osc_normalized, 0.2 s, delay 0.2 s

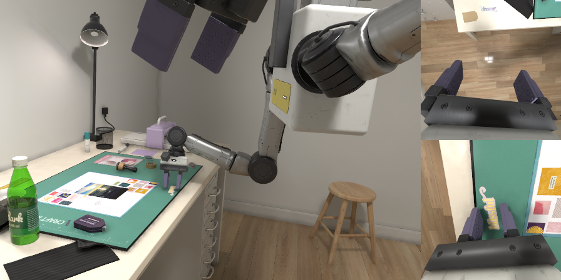R 382 -245 775, 3 36 -93, 100 -8 0, 33. L 309 535 1235, 38 -17 -91, -47 -88 -3, 94. Base. Camera 285 889 1235, -2 -97 -24, -100 1 7

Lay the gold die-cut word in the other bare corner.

[0.002, -0.007, 0.003, 0.000, 0.000, 0.000, 0.38, 0.000, 0.000, 0.000, 0.000, 0.000, 0.000, -1.00, 0.000, 0.000, 0.000]
